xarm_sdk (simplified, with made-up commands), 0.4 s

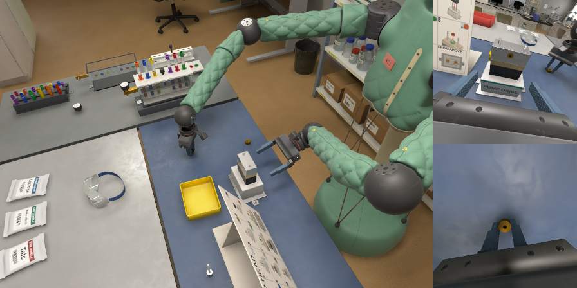R 947 -164 816, 0 0 -100, 54 84 0, 25. L 689 81 922, 93 7 -37, 7 -100 0, 110. Camera 1017 799 1863, -13 -67 -73, -96 26 -6
right.set_servo_cartesian([947.2, -164.0, 816.1, 179.9, 0.2, 147.2])
right.set_gripper_position(192)
left.set_servo_cartesian([688.7, 81.4, 922.2, -179.5, -68.3, 3.8])
left.set_gripper_position(850)

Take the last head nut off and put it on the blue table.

right.set_servo_cartesian([946.8, -164.0, 812.7, 180.0, 0.2, 147.4])
right.set_gripper_position(164)
left.set_servo_cartesian([688.5, 78.3, 917.8, -180.3, -69.0, 4.5])
